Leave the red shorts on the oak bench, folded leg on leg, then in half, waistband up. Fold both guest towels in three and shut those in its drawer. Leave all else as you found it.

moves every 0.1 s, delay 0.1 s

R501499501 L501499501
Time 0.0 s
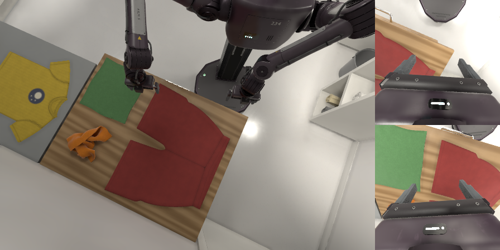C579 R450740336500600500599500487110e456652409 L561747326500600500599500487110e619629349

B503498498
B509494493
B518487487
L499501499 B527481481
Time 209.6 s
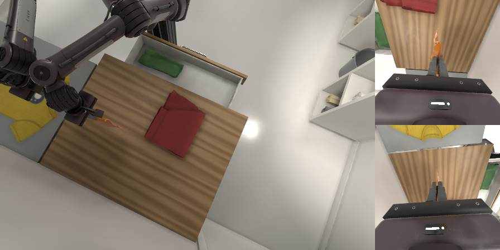C579 R360705320500600500542500591003e373645396 L408705297499600500457500410004e458641358

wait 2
R500505504 L502509503
R500510505 L503520503e509503491
R501515507e485500503 L504529505e514504487
R501518509e481497507 L505534508500499500500
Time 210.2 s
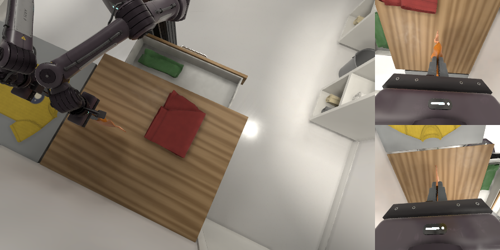C579 R360708320500600500542500591003e370645397 L409711298500600500457500410004e461641356

R503519512500500500500e480497509 L505534510
R505519514e481498509 L506530513
R507520519e479498511 L509526518
R509521524e477499513 L511523523
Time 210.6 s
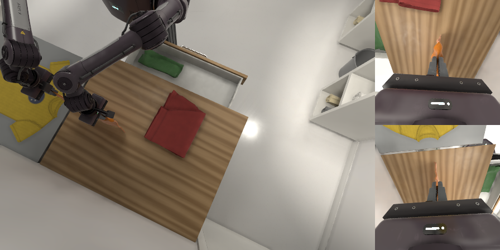C579 R362718326500600500542500591003e358642404 L412727303500600500458500409004e473645349

R512520528 L513521527
R513520529 L514520529
R512523528 L513522528
R511525526 L512524525
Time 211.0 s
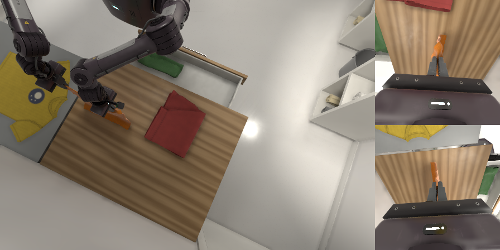C579 R367726337500600500542501591003e349642409 L416735314499600500458500409004e482646346

R510525525 L512525524
R510525524 L511525524
R511525524 L511526524
R511525525 L511526524
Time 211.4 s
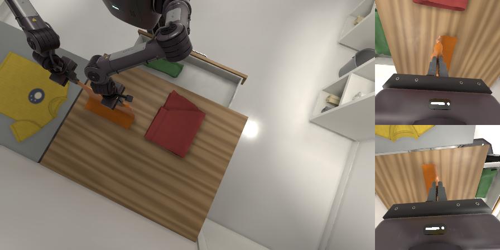C579 R372738347500600500542500591003e341646413 L421747324500600500458500409004e489651343

R511525525 L512525524
R510525525 L512524524
R511525524 L511525524
R511525524 L512525524
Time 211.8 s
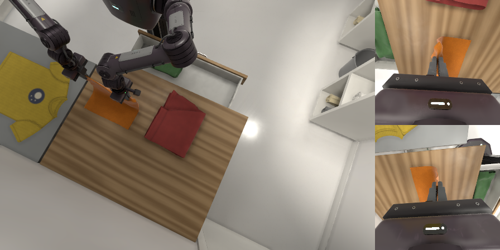C579 R376749357500600500542500591003e336651414 L426758334499600500458500409004e494656341

R511525525 L512525524
R511524525 L511524524
R509522523 L510522522e497509496
R508518519 L509519519
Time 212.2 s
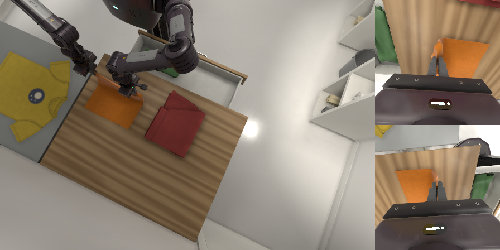C579 R381761368500600500542500591003e333657413 L431769344500600500458500409004e495662338

R506514515 L507514515
R504510511 L505509511
R502504506 L503504506
R501500502 L502501502
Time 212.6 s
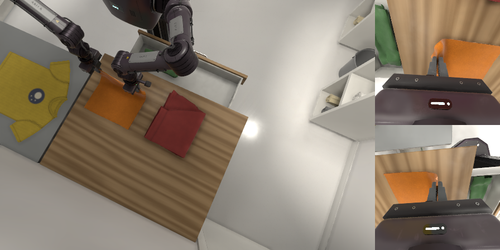C579 R384767373500600500542500591003e332660412 L433775350500600500458500409004e494664337

hold
hold
R498501498503500499500 L500500499503500498500
R497503495506500497500 L498501496507500496500
R495507491510500495500e506506490 L497503493511500495500
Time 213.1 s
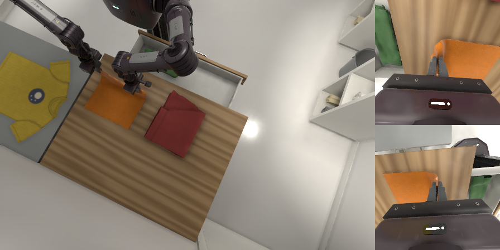C579 R383767373501600502542498591003e332661411 L433775350501600502458502409004e494665337

R494509488513500494500 L497504493514500493500
R494510488514500494500 L497504493515500492500
R495511489515500494500 L497504493515500493500
R495512490515500493500 L498505494515500493500e475518497
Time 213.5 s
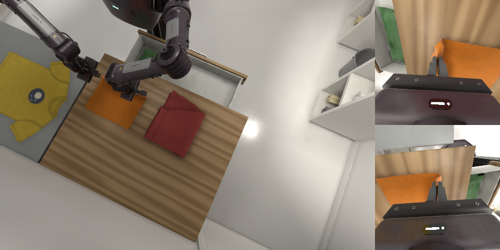C579 R381771367510597523541475588003e337666403 L431777346511596524459527413004e485669336

R495513491514500493500 L499506495515500493500e471521498
R495515492514500494500 L498507496516500493500
R496516492514500494500 L498507496515500493500
R497515494512500494500 L498508496513500493500
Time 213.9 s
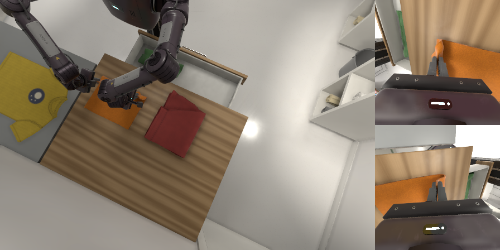C579 R379777363519589541538455581003e344672395 L431780343520588544463548421004e476675335

R497513495510500495500 L499507497512500494500e455515512
R498510497508500497500 L499505499509500496500
R499507498505499498500 L499503499505500497500
R500503500503499499500
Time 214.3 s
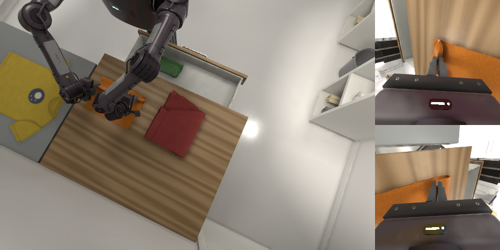C579 R377783360526579555534439572003e357681387 L429783341527576559468565431004e460681339

hold
L502499502501500500500
hold
L501500502
